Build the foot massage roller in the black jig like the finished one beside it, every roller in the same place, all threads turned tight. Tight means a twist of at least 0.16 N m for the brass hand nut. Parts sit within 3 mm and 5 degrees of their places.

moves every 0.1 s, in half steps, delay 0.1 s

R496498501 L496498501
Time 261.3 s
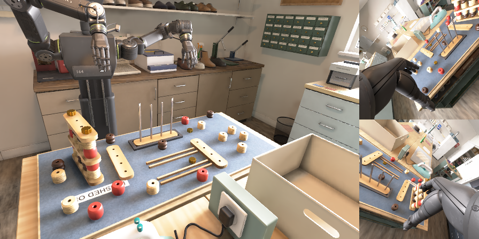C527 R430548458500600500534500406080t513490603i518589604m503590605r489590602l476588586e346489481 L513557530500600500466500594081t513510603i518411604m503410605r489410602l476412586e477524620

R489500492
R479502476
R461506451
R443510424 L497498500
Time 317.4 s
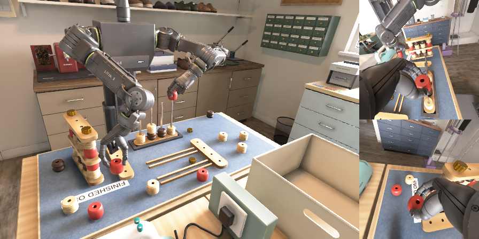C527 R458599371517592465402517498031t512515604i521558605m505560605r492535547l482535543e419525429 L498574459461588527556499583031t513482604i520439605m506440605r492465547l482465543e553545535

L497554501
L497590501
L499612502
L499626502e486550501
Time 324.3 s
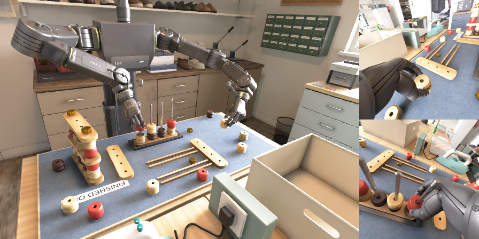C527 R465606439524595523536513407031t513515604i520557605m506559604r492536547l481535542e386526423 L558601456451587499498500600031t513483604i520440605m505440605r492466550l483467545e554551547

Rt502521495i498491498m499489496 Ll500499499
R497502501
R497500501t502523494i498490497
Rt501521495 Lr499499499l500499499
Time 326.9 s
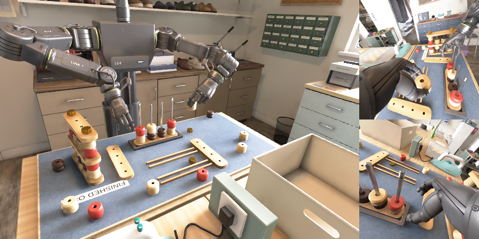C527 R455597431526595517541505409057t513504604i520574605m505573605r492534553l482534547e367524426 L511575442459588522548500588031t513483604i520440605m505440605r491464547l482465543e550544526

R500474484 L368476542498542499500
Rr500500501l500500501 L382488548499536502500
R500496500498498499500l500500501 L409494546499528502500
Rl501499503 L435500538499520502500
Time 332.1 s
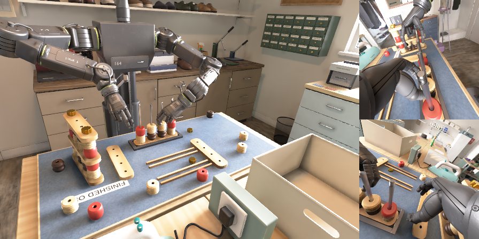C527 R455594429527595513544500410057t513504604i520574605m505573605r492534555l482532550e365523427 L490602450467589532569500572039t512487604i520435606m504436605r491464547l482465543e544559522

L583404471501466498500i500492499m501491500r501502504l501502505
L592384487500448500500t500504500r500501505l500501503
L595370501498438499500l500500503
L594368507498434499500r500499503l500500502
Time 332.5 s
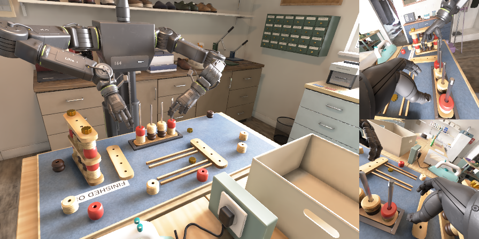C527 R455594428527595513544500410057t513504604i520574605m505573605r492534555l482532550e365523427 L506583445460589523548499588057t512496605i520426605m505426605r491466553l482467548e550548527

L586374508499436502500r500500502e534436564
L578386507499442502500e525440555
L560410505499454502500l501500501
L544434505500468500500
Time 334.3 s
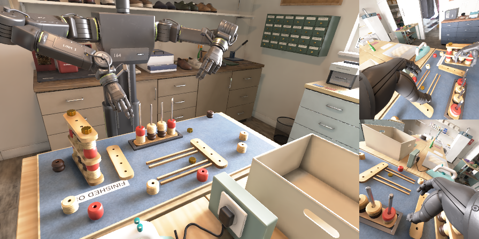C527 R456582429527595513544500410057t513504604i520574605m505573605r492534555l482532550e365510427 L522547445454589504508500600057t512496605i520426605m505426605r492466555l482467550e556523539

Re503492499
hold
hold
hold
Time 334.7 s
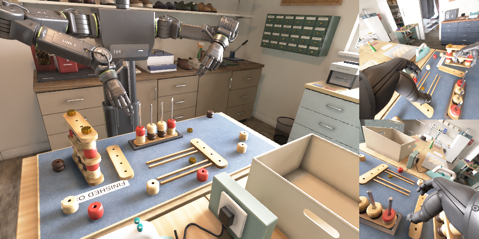C527 R456580429527595513544500410057t513504604i520574605m505573605r492534555l482532550e365509427 L522545445454589504508500600057t512496605i520426605m505426605r492466555l482467550e556522539

R498506496499508502500t500496500i500504500m500505500
R496514491498520503500t500495500i500505500m500506500
R497526482497534505500
R497536475498546508500
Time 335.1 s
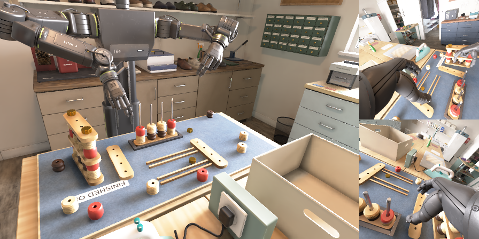C527 R455582428527596511538500407065t513501604i520578605m506578605r492534555l482532550e366510427 L522545445455589504508500600057t512496605i520426605m505426605r492466555l482467550e556522539

R498544468497556510500
R497548463498564511500m500500501e575530484
R497552463498568511500e581526486
R498552461498570511500e591516489
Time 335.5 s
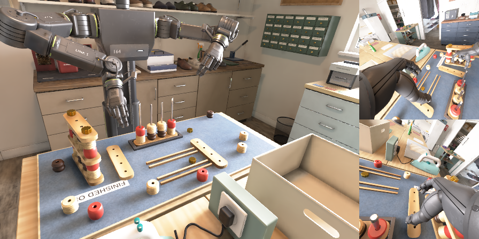C527 R455590421524597502506501400067t513500604i520579605m506579605r492534555l482532550e376515424 L522545445455589504508500600057t512496605i520426605m505426605r492466555l482467550e556522539

R496554460500570512500e602500493
R496552460500568512500e609488498
R495552457503568511500e603492503
R495550457503568511500e597502509
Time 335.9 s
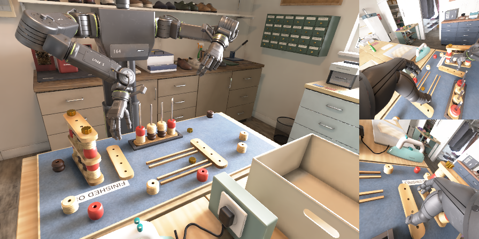C527 R454601413515599494461500408067t513499604i520579605m506579606r492534555l482532550e396515423 L522545445455589504508500600057t512496605i520426605m505426605r492466555l482467550e556522539

R495550457505570510500e588514513
R495550457505568510500e575528515
R496548460505564508500e567534517
R497544466506558506500e557536518
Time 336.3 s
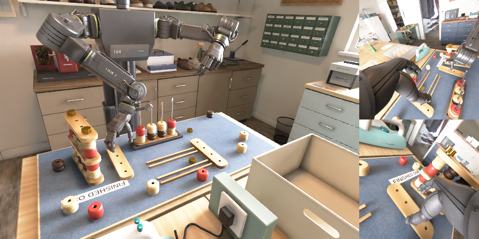C527 R453609406507600493428500430067t513499604i520579605m506579606r492534555l482532550e409519425 L523545445454589504508500600057t512496605i520426605m505426605r492466555l482467550e556522539

R498534473504546505500e548530517
R498524480503532502500
R497512489502518501500
hold
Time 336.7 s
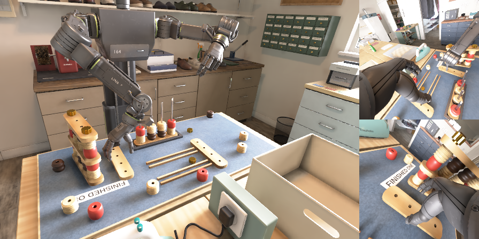C527 R453614402503600494415500448067t513499604i520579605m506579606r492534555l482532550e415523427 L523545445454589504508500600057t512496605i520426605m505426605r492466555l482467550e556522539

hold
R497500501
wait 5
R496498500
hold
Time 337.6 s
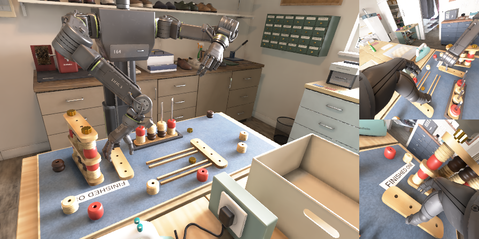C527 R453615401503600494414500449067t513499604i520579605m506579606r492534555l482532550e415524427 L522545445454589504508500600057t512496605i520426605m505426605r492466555l482467550e556522539

hold
hold
R499514502t500504500i500497500m500498500
R499532502t500506500i500495500m500495500
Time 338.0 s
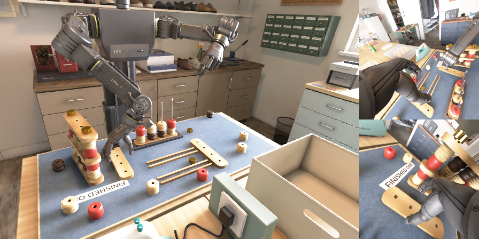C527 R453615401503600494414500449067t513500604i520579605m506579606r492534555l482532550e415524427 L522545445454589504508500600057t512496605i520426605m505426605r492466555l482467550e556522539

R499544502t500506500i500495500
R497546501t500506500i500495500m500495500
R499536502t500505500i500495500m500495500
R499524502t500505500i500495500m500495500
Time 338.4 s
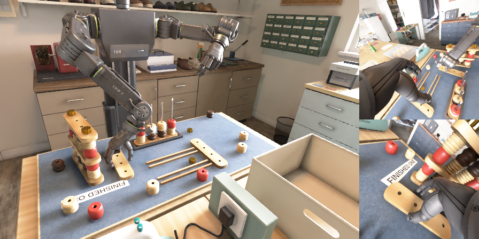C527 R453623401503600494414500449051t513508604i520572605m505572606r492534555l482532550e417530429 L523545445454589504508500600057t512496605i520426605m505426605r492466555l482467550e556522539

Rt500501500i500495500m500495500
R497504501t500499500i500495500m500495500
Rt500502500i499500500m500499499
Rt501515499i499496500m500495499r500500499l500501499
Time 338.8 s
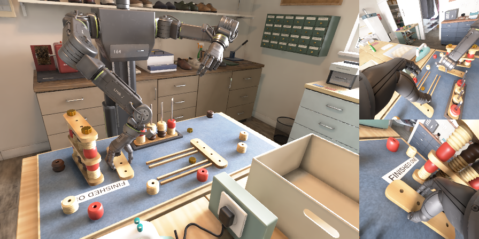C527 R453624401503600494414500449048t513507604i520568605m505568606r492534555l482532550e417531430 L522545445454589504508500600057t512496605i520426605m505426605r492466555l482467550e556522539

Rt502528495i499490499m500491497r500500497l500500498
Rt503533491i499485497m499486496
Rt502531492i499484497m499485496l501500498
R497496501t502532492i499482497m499483496r500500498l501500498
R497478501r500500498
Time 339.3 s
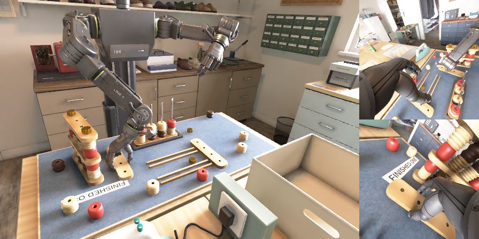C527 R453624401503600494414500449044t513512604i520568605m505568605r492534553l483533548e417531430 L523545445454589504508500600057t512496605i520426605m505426605r492466555l482467550e556522539

R499456502t502532491r500500498l500500498e495466492
R514428504502490501500e507438492
R534410509502478501500i498484497r499500498l500500498e520418498
R563414515503458502500
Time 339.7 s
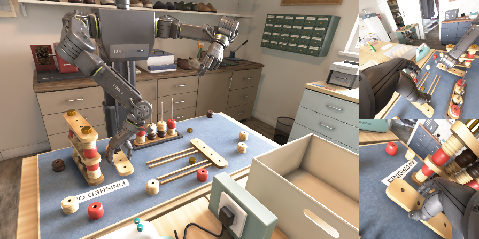C527 R455617401503600495416500446044t512511605i520568605m505568605r492534550l483533546e417522428 L522545445454589504508500600057t512496605i520426605m505426605r492466555l482467550e556522539

R585428521504444505500
R597440525506434506500i499483497r500501498l500501499
R597446533504432505500
R586444543504430505500
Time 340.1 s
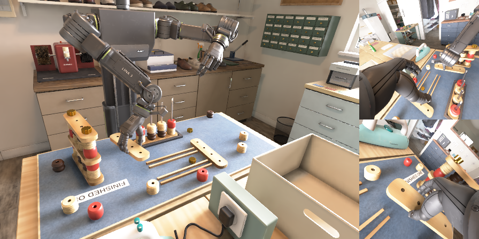C527 R467606404502600497433500426044t512511605i520568605m505568605r492534549l482533544e422515430 L523545445454589504508500600057t512496605i520426605m505426605r492466555l482467550e556522539

R578442554504430505500
R561440565503430507500r500501499l500501499
R552438576501430505500
R543434584501430505500
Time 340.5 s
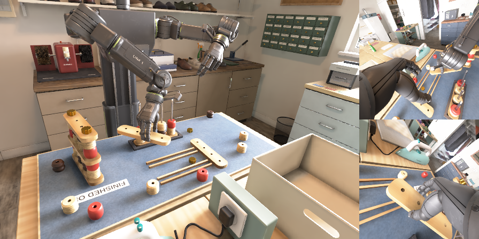C527 R482595414499600500473500404044t512511605i520568605m505568605r492535547l482534543e427506433 L523545445454589504508500600057t512496605i520426605m505426605r492466555l482467550e556522539

R534434591501430505500e503438514
R530432597500430507500e504436516
R526432600500430507500e503438518
R522436595499434506500e501448517
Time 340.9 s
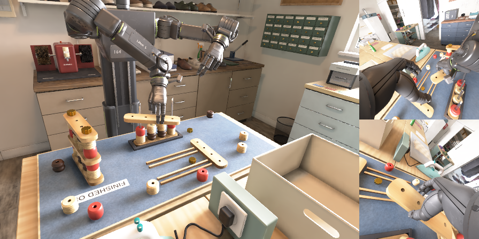C527 R488585427496600499509500400044t512511605i520568605m505568605r492535547l482535543e427498435 L523545445454589504508500600057t512496605i520426605m505426605r492466555l482467550e556522539

R520444587499440506500e501454517
R515454568500452504500e501464514
R511466548501466503500e500474512
R504480528501480503500
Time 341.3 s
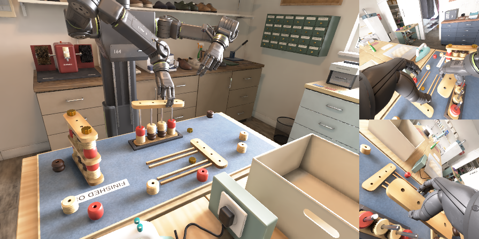C527 R492575443493600496546500411044t512511605i520568605m505568605r492535547l482535543e427488438 L523545445454589504508500600057t512496605i520426605m505426605r492466555l482467550e556522539

hold
hold
hold
hold
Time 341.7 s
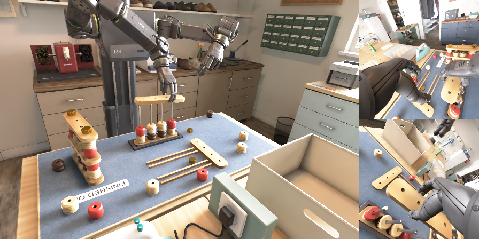C527 R493573445492600496552500414044t512511605i520568605m505568605r492535547l482535543e427487439 L523545445454589504508500600057t512496605i520426605m505426605r492466555l482467550e556522539

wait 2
R496498500503500495500
R496496500506500490500
R495496501507500488500
R495498501507500488500e477518479
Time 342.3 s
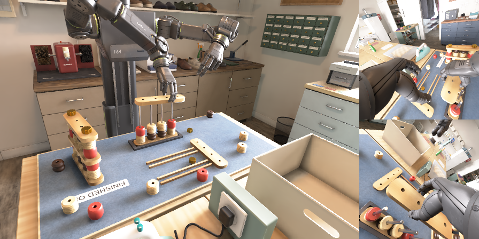C527 R493573445496600498552500414044t512511605i520568605m505568605r492535547l482535543e425488437 L523545445454589504508500600057t512496605i520426605m505426605r492466555l482467550e556522539

R495498501
hold
hold
hold
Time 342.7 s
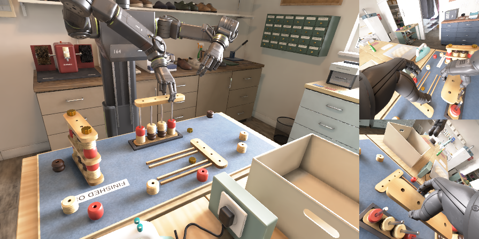C527 R493573445499600500552500414044t512511605i520568605m505568605r492535547l482535543e423490435 L523545445454589504508500600057t512496605i520426605m505426605r492466555l482467550e556522539

R497498501
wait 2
Rt501532491m500484496r500501500l500501500
R496498502
R490498513
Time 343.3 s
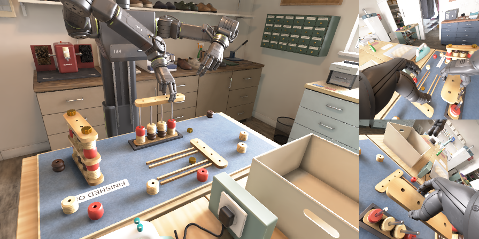C527 R493573445499600500552500414044t512511604i520568605m505568605r492536547l482535543e423490435 L523545445454589504508500600057t512496605i520426605m505426605r492466555l482467550e556522539

R484498523
R478498533
R475500538
R476502537
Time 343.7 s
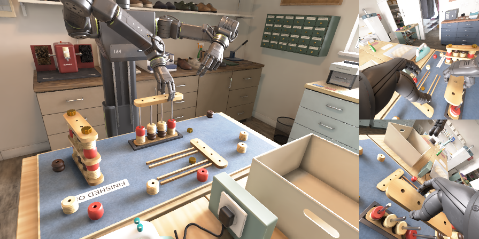C527 R491573449500600500552500414044t511511604i520568605m506568606r492536547l481536543e423489435 L523545445454589504508500600057t512496605i520426605m505426605r492466555l482467550e556522539

R479504532501500498500t504532491
R485508521
R490508513
R494508506
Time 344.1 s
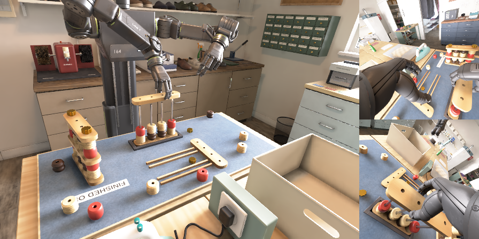C527 R488574453500600500552500414044t511511604i520568605m506568606r492536547l481536543e423490435 L523545445454589504508500600057t512496605i520426605m505426605r492466555l482467550e556522539

R496508502
R497506501
R497504501
R497502501t505532491
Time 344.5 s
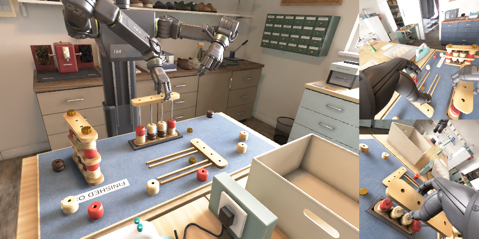C527 R488576454500600501552500414044t511511604i520568605m506568606r492536547l481536543e424491435 L523545445454589504508500600057t512496605i520426605m505426605r492466555l482467550e556522539

R497502501
R497502501
R496502502
R496502502
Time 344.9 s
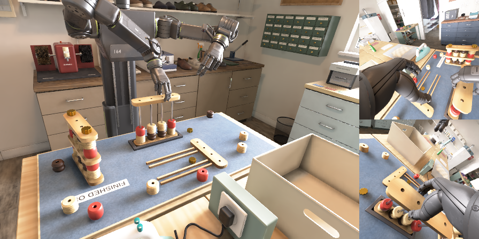C527 R488576454500600501552500414044t513511605i520568605m505568606r492536547l481536543e424492435 L523545445454589504508500600057t512496605i520426605m505426605r492466555l482467550e556522539

hold
R497500501
hold
hold
R497508501
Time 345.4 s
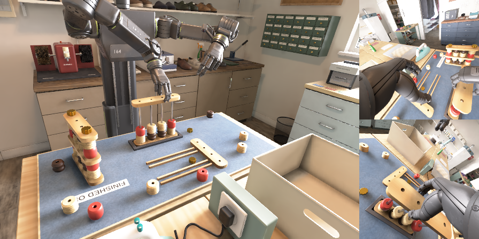C527 R488577454500600501552500414044t513511605i520568605m505568606r492536547l481536543e424492435 L523545445454589504508500600057t512496605i520426605m505426605r492466555l482467550e556522539

R497520501e509512501
R496540502e514526499
R496558502e522536502
R497580501
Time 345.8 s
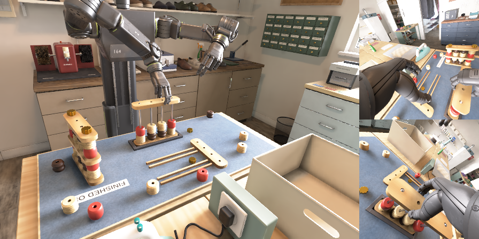C527 R488581454500600501552500414044t513511605i520568605m505568606r492536547l481536543e426494435 L523545445454589504508500600057t512496605i520426605m505426605r492466555l482467550e556522539

R497590501
R497582501
R497564501
R496538502e504540498
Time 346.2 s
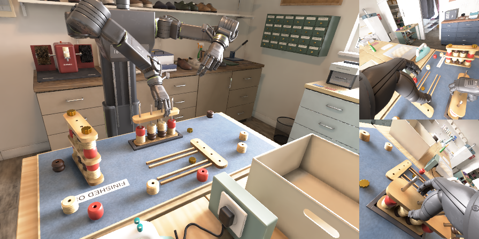C527 R488596454500600501552501414044t513511605i520568605m505568606r492536547l481536543e430506435 L523545445454589504508500600057t512496605i520426605m505426605r492466555l482467550e556522539

Re499524497
hold
hold
hold
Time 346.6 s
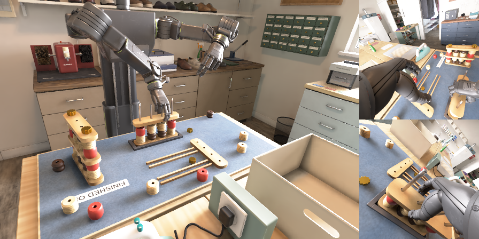C527 R488599454500600501552500414044t513511605i520568605m505568606r492536547l481536543e430509434 L523545445454589504508500600057t512496605i520426605m505426605r492466555l482467550e556522539

R497498501
Rt501517497i499492499m500492498
Rt501500500i500499500m500499500
R497496501t500499500i500501500m500501500
Rt500499500i500502500m500502500
R497486501t500499500i500502500m500502500
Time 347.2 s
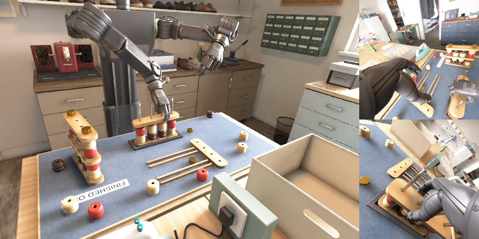C527 R488599454500600501552500414048t513508605i520569605m506569606r492536547l481536543e430509434 L523545445454589504508500600057t512496605i520426605m505426605r492466555l482467550e556522539

R497468501t500499500i500503500m500503500
R497438501t500493500i500508500m500508500r500500501l500500502
R497404501t500490500i500510500m500510500r500498505l501498504e477428500
R492380490t500493500i500506500m500506500r500499504l501497504
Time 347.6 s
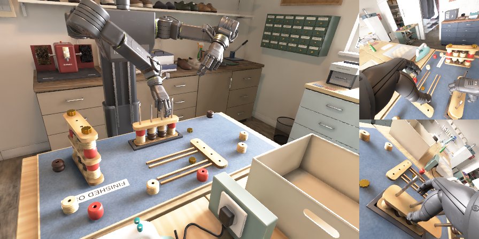C527 R488590454500600501552500414062t513502605i520577605m506577606r492535549l482535545e428502434 L523545445454589504508500600057t512496605i520426605m505426605r492466555l482467550e556522539

R483370474r500497504l500498504
R467384443500504500500r500498503l500500502
R446410407500506500500l500500501e391442479
R433436378500508500500l500500501e379462476
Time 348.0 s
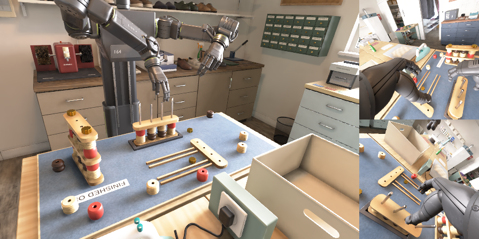C527 R485572448500600500551500414068t513499605i520579605m506579606r492533553l482533548e419491433 L523545445454589503508500600057t512496605i520426605m505426605r492466555l482467550e556522539

R425450364499508502500r500501501e374474480
R427456365500508500500l500500501e382484487
R431460374500508500500r500501502
R442466395498508499500
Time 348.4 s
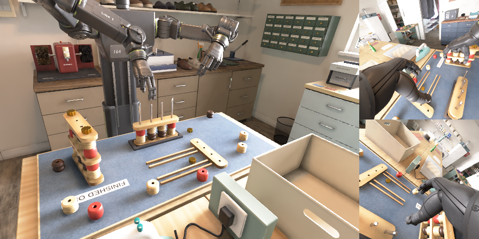C527 R473563425500600501547501412068t513499605i520579605m506579606r492533554l482533549e398485429 L522545445454589504508500600057t512496605i520426605m505426605r492466555l482467550e556522539

R455472419497506501500e434518493
R471482448e460524492
R483490474
R493496491500502500500
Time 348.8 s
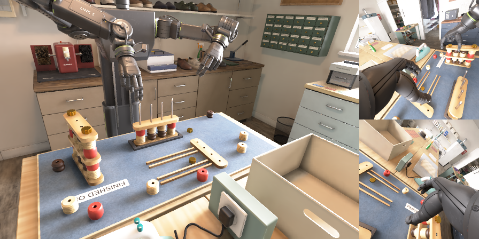C527 R466559412500600500544500410068t513499605i520579605m506579606r492534556l482533550e385487428 L522545445454589504508500600057t512496605i520426605m505426605r492466555l482467550e556522539

hold
hold
hold
hold
R497500501
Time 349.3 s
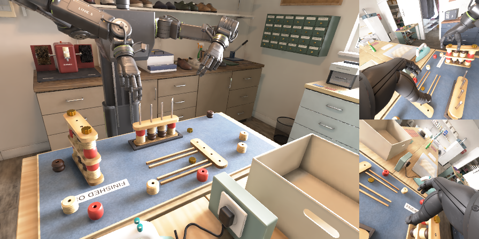C527 R466559412500600500543500410068t513499605i520579605m506579606r492534556l482533550e384488428 L522545445454589504508500600057t512496605i520426605m505426605r492466555l482467550e556522539

R497508501e503510499 L497508501e499510497
R497522501e503526499 L498522503e499526497
R499542502e503544499 L498542503e499542497
R499556502e504558498 L499556502e499556497
R499564502e504562498 L497564501e499562497
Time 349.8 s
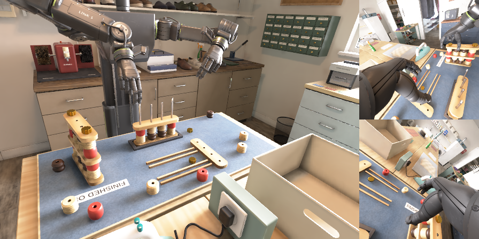C527 R466564411500600500543500410068t513499605i520579605m506579606r492534556l482533550e384494428 L522550445454589504508500600057t512496605i520426605m505426605r492466555l482467550e556528540

R497564501e504562498 L497564501e499562497
R496558502e503558499 L496558502e499558497
R498554503e503558499 L498554503e499556497
R498546503e502554501 L498546503e500554496
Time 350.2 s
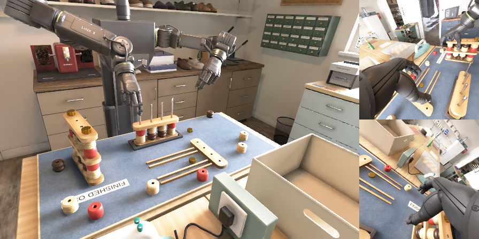C527 R466573411500600500543500410068t513499605i520579605m506579606r492534556l482533550e384501428 L522560445454589504508500600057t512496605i520426605m505426605r492466555l482467550e556535540

R499534502e499544502 L499534502e499544495
hold
hold
hold
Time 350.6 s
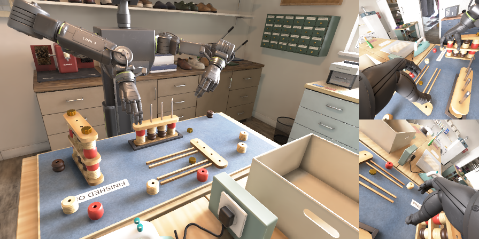C527 R466580411500600500543500410068t513499605i520579605m506579606r492534556l482533550e384509428 L522566445454589504508500600057t512496605i520426605m505426605r492466555l482467550e556543539

hold
R503512488501502498500t500504500i500496500m500496499 L512510507500496500500
R510524471500504496500t500505500i500495500 L529522510500492500500
R521540450503508490500m500496500 L555540517500486500500
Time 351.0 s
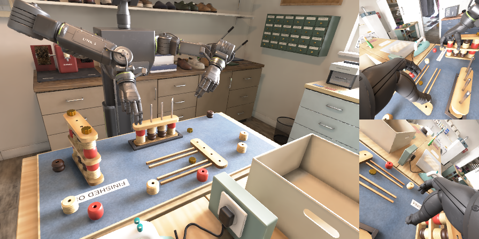C527 R466580411500600501543500410066t513500605i520578605m506578606r492534556l482533550e384509428 L523567445454589503507500600057t512496605i520426605m505426605r492466555l482467550e556543540

R530554431505512487500t500507500i500496500m500496500r500500499l501500500 L576556520499482502500
R538568413505514484500t500501500i500499500m500499500e541558483 L596568527499476502500
R543578402506516483500e551564484 L607578532501474503500
R545582394505516480500e559570487 L615582534501472503500
